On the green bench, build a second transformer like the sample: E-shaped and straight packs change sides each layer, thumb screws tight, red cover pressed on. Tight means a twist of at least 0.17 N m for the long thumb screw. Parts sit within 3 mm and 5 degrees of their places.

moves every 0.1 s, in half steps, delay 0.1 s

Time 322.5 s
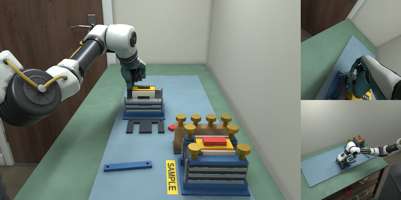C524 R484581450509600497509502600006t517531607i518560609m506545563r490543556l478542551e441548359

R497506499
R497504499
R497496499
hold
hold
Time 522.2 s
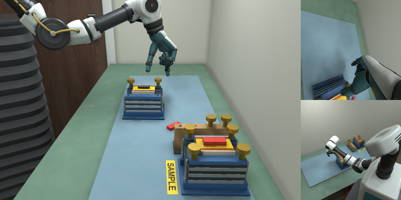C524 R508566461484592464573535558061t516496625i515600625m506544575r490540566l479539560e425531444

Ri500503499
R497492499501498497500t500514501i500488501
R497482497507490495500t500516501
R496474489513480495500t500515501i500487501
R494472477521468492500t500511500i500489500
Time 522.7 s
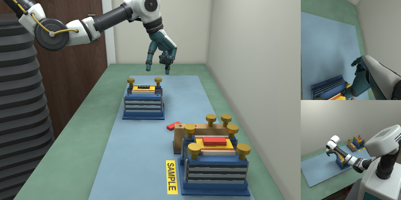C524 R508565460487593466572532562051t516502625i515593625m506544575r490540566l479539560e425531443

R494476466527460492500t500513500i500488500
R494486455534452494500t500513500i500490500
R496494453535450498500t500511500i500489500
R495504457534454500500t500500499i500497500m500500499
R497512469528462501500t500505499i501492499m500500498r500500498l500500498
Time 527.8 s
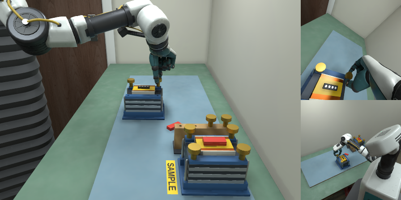C524 R508570449500600500529500596010t515529624i516564625m507545563r490543556l478542551e425524410

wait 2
Rt501514496m500500501r500500501
Rt500501499i500499499m500500502l500500501
Rt499495500i500505500m500500503r500499502l500499502
Rt496496500i504504500r500499502
Rt490499500i509501500m500500502r500499502l501499502
Rt486504500i514496500m500500502r500500502l501500502
Rt487507500i513493500r500500502
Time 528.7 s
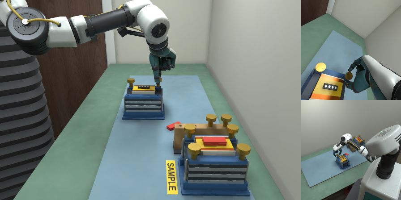C524 R508570449500600500529500596014t506526624i524567625m507545566r490541559l478541554e425524410

Rt494509500i506492500m500500502
Rt504512499i498489498r500500501l500500501
Rt511515499i492485496r500500501
Rt514510499
Rm500500501
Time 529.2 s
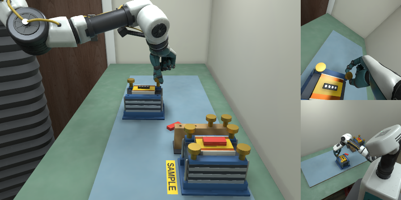C524 R508570449500600500529500596001t503536625i528558625m507545568r490542561l478541555e425524410

Rt513509498i494490496
Ri493489495l500500501
Rt513510497r500500501
Rt513512496i493488495
Rt514513495i494488495
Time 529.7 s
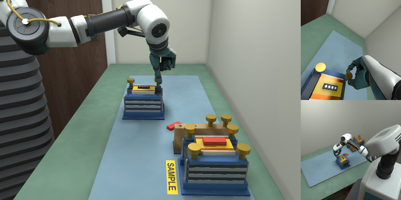C524 R508570449500600500529500596005t506532625i524560626m507545569r490542562l478541556e425524410

Rt513515495i494487495
Rt512516495
Rt506500500i497501500
Rt503498500i499503500
Rt501496500i499505500
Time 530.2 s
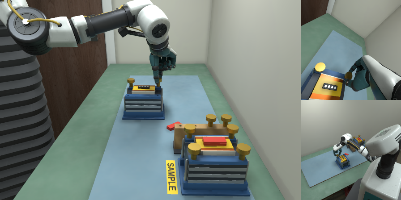C524 R508570449500600500529500596011t516528625i515564626m507545569r490542562l478541556e425524410

Rt499497499i501504499
Rt493498499i507502499
Rt486503500i513497500
Rt484507500i515493500
Rt490508500i510492500
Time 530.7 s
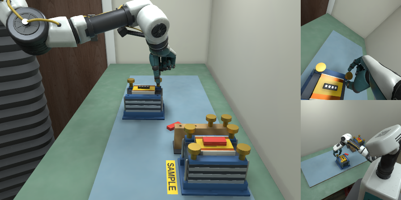C524 R508570449500600500529500596014t507526625i525567625m507545569r490542562l478541556e425524410

Rt499511500i501490499
Rt508514499i494487497
Rt512515498i492485496
Rt513509499i494489497
Rt513509498i494489496
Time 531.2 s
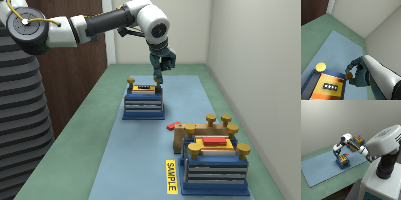C524 R508570449500600500529500596001t502536625i529558626m507545569r490542562l478541556e425524410

Rt513509498i493489495
Rt513510497
Rt514512496i493489494
Rt514513495i494488494
Rt513515495i494487495
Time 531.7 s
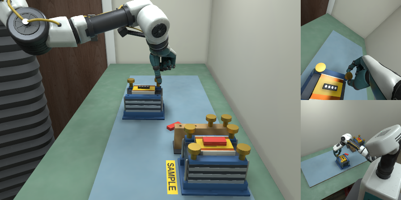C524 R508570449500600500529500596007t507531625i523561626m507545569r490542562l478541556e425524410

Rt512516495
hold
Rt503499499i498502500
Rt501496500i498505500
Rt500495500
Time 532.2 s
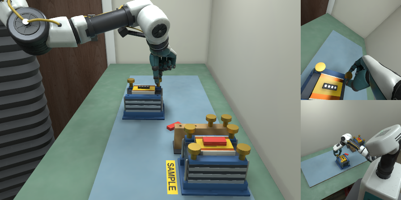C524 R508570449500600500529500596011t516528625i516564626m507545569r490542562l478541556e425524410

Rt495497500i504503500
Rt489501500i511499500
Rt484506500i515495500
Rt486508500i513493500
Rt495509499i505491499
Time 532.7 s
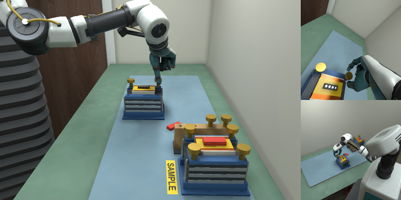C524 R508570449500600500529500596012t504528625i528565626m507545569r490542562l478541556e425524410

Rt505513498i496488497
Rt512515498i492485496
Rt513509499
Ri494490496
Rt512507499i494490496
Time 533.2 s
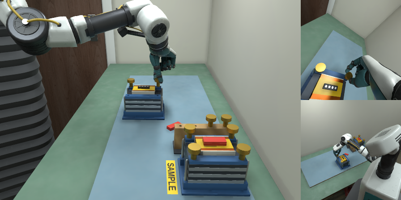C524 R508570449500600500529500596000t504537624i528557626m507545569r490542562l478541556e425524410

Rt512508498i493490495
Rt512510497i493489495
Rt512511496
Rt512513495i495487495
Rt511514495i496486495
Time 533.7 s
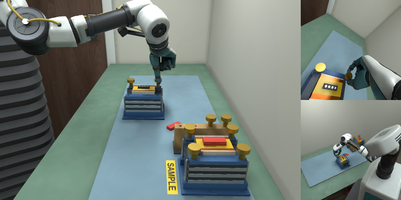C524 R508570449500600500529500596006t510532625i521562626m507545569r490542562l478541556e425524410

hold
Rt504499500i497501500
Rt502496500i498504500
Rt502495500i499505500
Rt499496499i502504499
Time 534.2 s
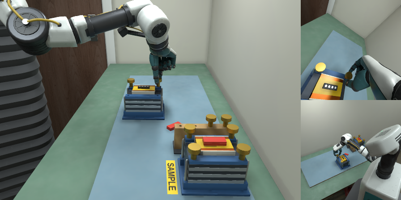C524 R508570449500600500529500596013t516527625i515566626m507545569r490542562l478541556e425524410

Rt491499500i508501500
Rt485504500i514496500
Rt484508500i514493500
Rt491509499i508492499
Rt501511499i499489498
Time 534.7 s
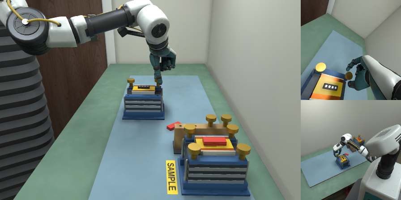C524 R508570449500600500529500596009t501529625i530563626m507545569r490542562l478541556e425524410

Rt510514498i493486496
Rt512514498i492485496
Rt512508499i494490497
hold
Rt513509498i494490495
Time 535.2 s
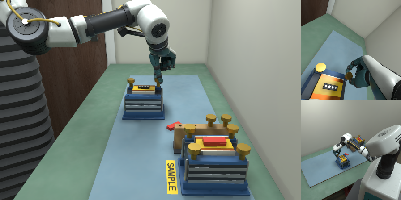C524 R508569449500600500529500596002t504534625i527559626m507545569r490542562l478541556e425524410

Rt513510497i494489495
Rt513512496i493488495
Rt513513495i494487495
Rt512515495i495486495
Rt511516495i497486495
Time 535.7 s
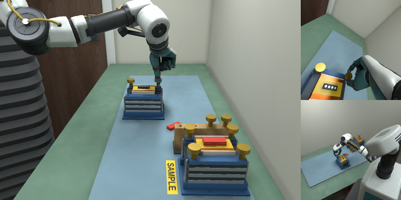C524 R508570449500600500529500596008t511530625i520562626m507545569r490542562l478541556e425524410

hold
Rt503498500i498503500
Rt502495500i499506500
Rt500495500
Rt494498500i505503500
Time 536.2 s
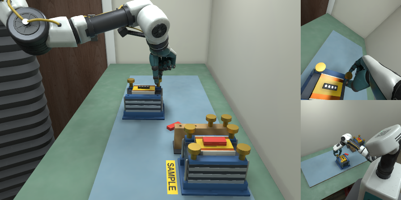C524 R508570449500600500529500596014t517527625i515566626m507545569r490542562l478541556e425524410

Rt487502500i512498500
Rt484507500i515494500
Rt488508499i511492499
Rt497510499i503490499
Rt507513498i496487497
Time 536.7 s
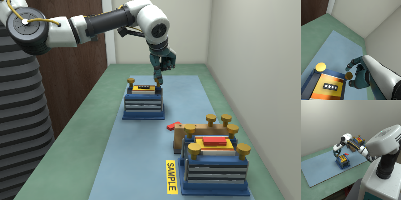C524 R508570449500600500529500596007t500531625i531562625m507545569r490542562l478541556e425524410

Rt511515498i492485496
Rt513509499i493489496
hold
Rt513509498i494490495
Rt513511497i494489495
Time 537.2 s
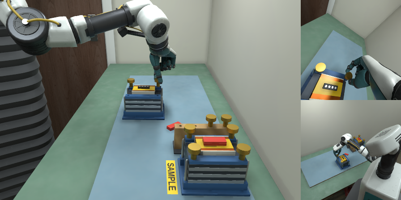C524 R508570449500600500529500596003t504534625i527558626m507545569r490542562l478541556e425524410

Rt513512496i493489495
Rt513513496
Rt512514495i494487495
Rt511515495i496486495
hold
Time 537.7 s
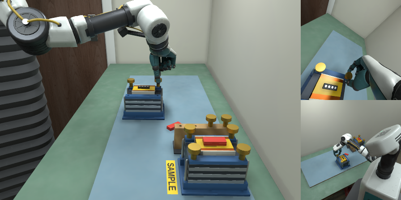C524 R508570449500600500529500596009t512530625i519563626m507545569r490542562l478541556e425524410

Rt503499500i497502500
Rt502496500i498505500
Rt501496500i498505500
Rt497497500i503504500
Rt490500500i510500500
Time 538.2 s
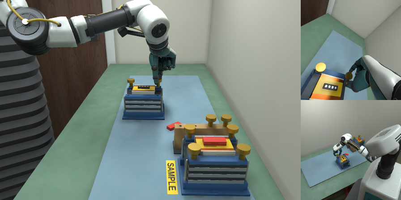C524 R508570449500600500529500596015t517526625i515567626m507545569r490542562l478541556e425524410

Rt485505500i515496500
Rt485508499i514493499
Rt493509499i506491499
Rt503512499i498488498
Rt511514498i493485496
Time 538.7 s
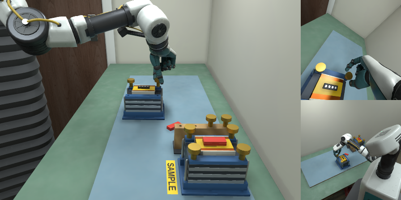C524 R508570449500600500529500596004t500533624i531560625m507545569r490542562l478541556e425524410

Rt514510500i493488497
Rt513508499
Ri493490496
Rt512510497i493489495
Rt512511496i493489494
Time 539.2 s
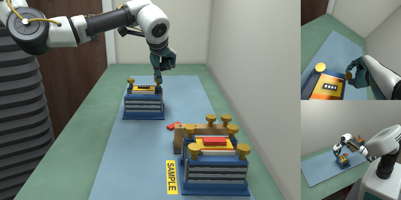C524 R508569449500600500529500596003t505533625i527559626m507545569r490542562l478541556e425524410

Rt513513495i494488494
Rt513514495i495487495
Ri496486495
Rt510516495i497486495
Rt504500500i496501500
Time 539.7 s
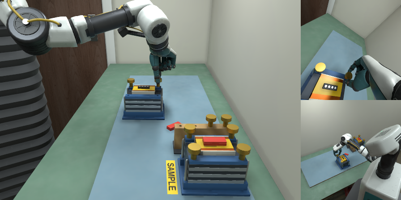C524 R508570449500600500529500596009t514529625i517563625m507545569r490542562l478541556e425524410

Rt503498500i498503500
Rt502496499i499505500
Rt500496500i501504500
Rt493498500i507502500
Rt486503500i513497500
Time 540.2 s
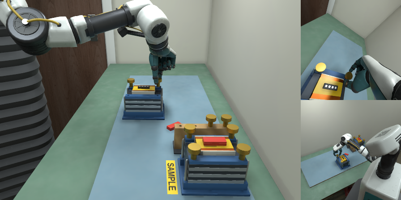C524 R508570449500600500529500596016t516525625i516568626m507545569r490542562l478541556e425524410

Rt484507500i515493500
Rt489509500i509492500
Rt499511499i501490498
Rt508514498i494487496
Rt512515497i492485495
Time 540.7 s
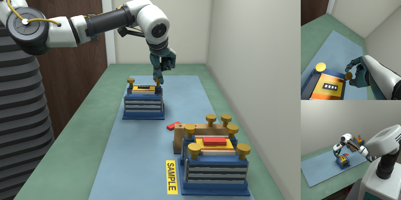C524 R508570449500600500529500596001t501535625i530558625m507545569r490542562l478541556e425524410

Rt513508499i494489497
Ri494490496
Rt513509498i493490495
Rt513510497
Rt513512496i493489495
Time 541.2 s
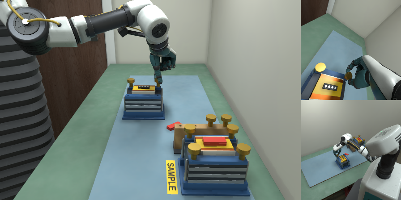C524 R508570449500600500529500596004t505533625i526560625m507545569r490542562l478541556e425524410

Rt513513495i494488495
Rt512514495i494487495
Rt511516495
hold
Rt503499499i499502500
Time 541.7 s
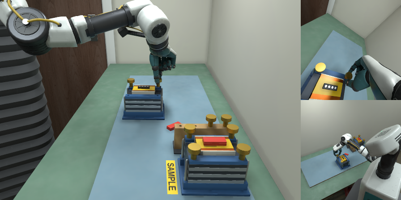C524 R508570449500600500529500596009t515529625i516563625m507545569r490542562l478541556e425524410

Rt502496499i499505500
Rt500496500i499505500
Rt495497500i504503500
Rt488501500i511499500
Rt484506500i515495500
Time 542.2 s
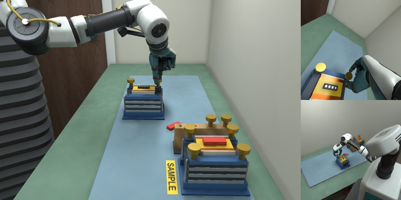C524 R508570449500600500529500596016t512525624i519568625m507545569r490542562l478541556e425524410

Rt486508500i513493500
Rt495509500i505491499
Rt506512499i497488498
Rt512515498i492485496
Rt513509499i493489497
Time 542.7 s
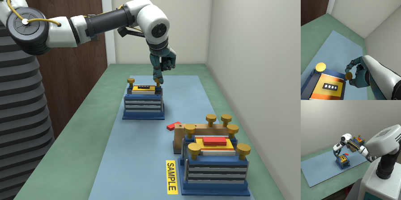C524 R508570449500600500529500596000t502536624i530557625m507545569r490542562l478541556e425524410

hold
Rt513509498i494490495
Rt512510497i493489495
Rt513511496
Rt513512496i493488495
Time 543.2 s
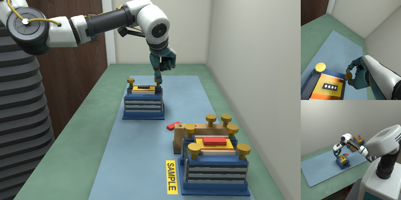C524 R508570449500600500529500596006t507532625i524560626m507545569r490542562l478541556e425524410

Rt513514495
Ri495487495
Rt510517495
Rt504500500i497501500
Rt502497500i498504500
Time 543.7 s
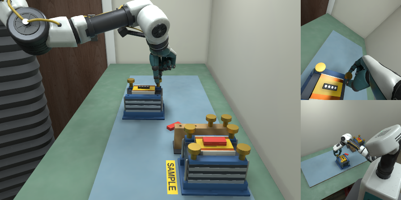C524 R508570449500600500529500596010t516529625i516563626m507545569r490542562l478541556e425524410

Rt501496500i499505500
Rt498497499i502504499
Rt491499500i508501500
Rt485504500i514497500
Rt484507500i514493500
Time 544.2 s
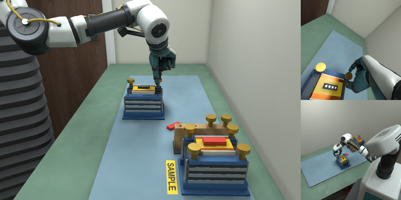C524 R508570449500600500529500596016t511525625i520568625m507545569r490542562l478541556e425524410

Rt491509500i508492500
Rt502511499i500489498
Rt510514498i493486496
Rt512514497i492485495
Rt513508499i494490497
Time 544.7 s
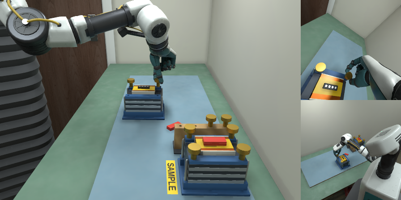C524 R508570449500600500529500596000t502536624i529558625m507545569r490542562l478541556e425524410

R498496501t513508499
Rt513509498i494490496
Rt513511497i493489495
Rt513512496
Rt513513495i494488494
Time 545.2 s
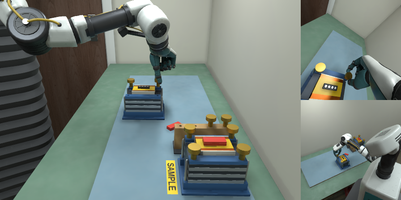C524 R508570449500600500529500596006t507532625i524561626m507545569r490542562l478541556e425524410

Rt512515495i495487495
Rt511516495
hold
Rt503498499i498502500
Rt502495499i498505500
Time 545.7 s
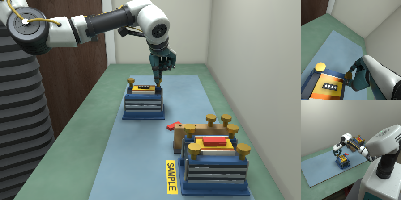C524 R508570448500600500529500596009t515530625i516564626m507545569r490542562l478541556e425524410

Rt500495500i499505500
Rt494497500i505503500
Rt487502500i512498500
Rt484507500i515494500
Rt488509500i511492500
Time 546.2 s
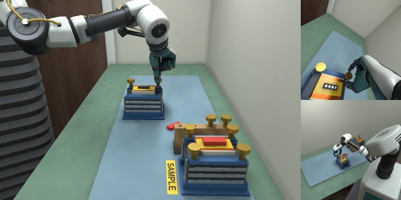C524 R508570448500600500529500596015t508526624i523567626m507545569r490542562l478541556e425524410

Rt497510500i503491499
Rt507513499i495487497
Rt512515498i492485495
Rt513509499i494489496
Ri494490496
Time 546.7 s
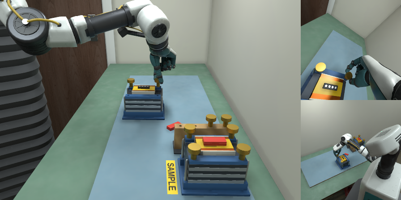C524 R508570448500600500529500596000t502536625i528558625m507545569r490542562l478541556e425524410

Rt513508498
Rt513510497i493489495
Rt513511496
Rt513512495i494488494
Rt512514495i494487495
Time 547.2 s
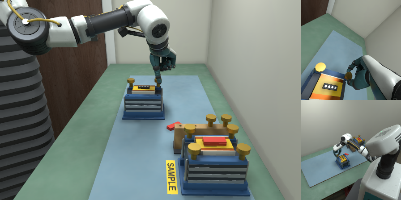C524 R508570449500600500529500596006t508531625i523561626m507545569r490542562l478541556e425524410

Rt511515495i495486495
Rt510516495
Rt503499500i498501500
R496496501t502496500i499504500
Rt501495500i499505500
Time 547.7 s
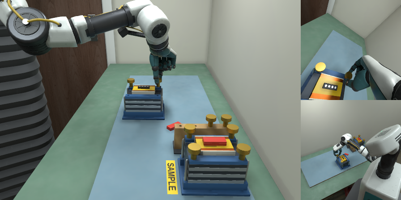C524 R508570448500600500529500596011t516528625i515564626m507545569r490542562l478541556e425524410

Rt497497500i503503500
Rt490500500i510500500
Rt484505500i514496500
Rt485508500i514493500
Rt493509499i507492499
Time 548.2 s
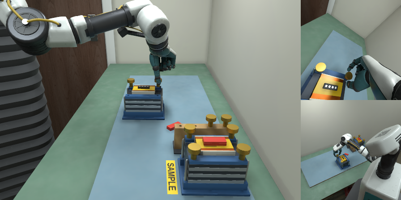C524 R508570449500600500529500596011t502528625i529564626m507545569r490542562l478541556e425524410

Rt504512499i499488498
Rt511515498i492485496
Rt513509499
Rt512508499
Rt513509498i494490496
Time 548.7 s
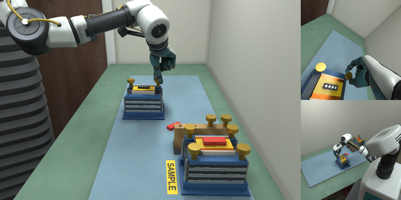C524 R508570449500600500529500596001t503535625i528558626m507545569r490542562l478541556e425524410

Ri494489495
Rt513511497i493489495
Rt513512496i493488495
Rt513513495
Rt512515495i495486495
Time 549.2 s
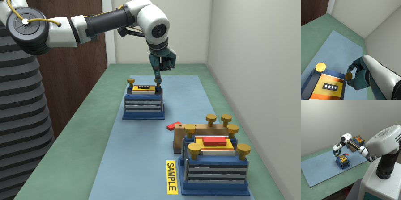C524 R508570449500600500529500596008t509530625i521562626m507545569r490542562l478541556e425524410

hold
Rt505500500i497501500
Rt503498499i499503499
Rt502496499i499505499
Rt499497499i501504499
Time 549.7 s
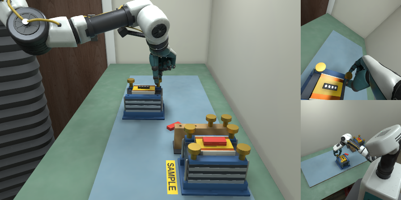C524 R508570448500600500529500596012t517527625i515565626m507545569r490542562l478541556e425524410

Rt492498500i507502500
Rt486503500i513497500
Rt484507500i515493500
Rt489509500i509492500
Rt499511500i501490499
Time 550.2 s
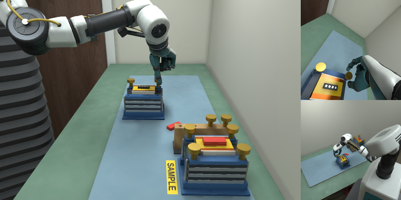C524 R508570448500600500529500596010t502529624i530564625m507545569r490542562l478541556e425524410

Rt508514499i494487497
Rt512514498i492485496
Rt513508499i494489497
Ri494490496
Rt513509498
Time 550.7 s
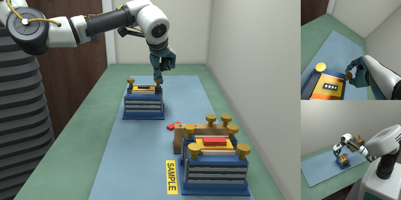C524 R508570449500600500529500596002t504535625i528558626m507545569r490542562l478541556e425524410

Rt513510497i493489495
Rt513511496i493489495
Rt513513495i493488494
Rt513514495i495487495
Rt511516495i496486495
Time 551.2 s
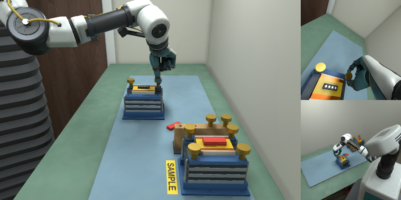C524 R508570449500600500529500596008t510530625i520562625m507545569r490542562l478541556e425524410

hold
Rt504499500i498502500
Rt502496499i499505500
Rt501495500
Rt495497500i504503500
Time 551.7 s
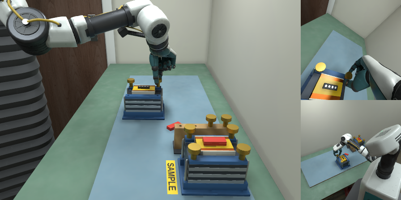C524 R508570448500600500529500596013t517527624i515566626m507545569r490542562l478541556e425524410

Rt488501500i511499500
Rt484506500i515495500
Rt486508500i513493500
Rt496510500i505491499
Rt506513499i497488498
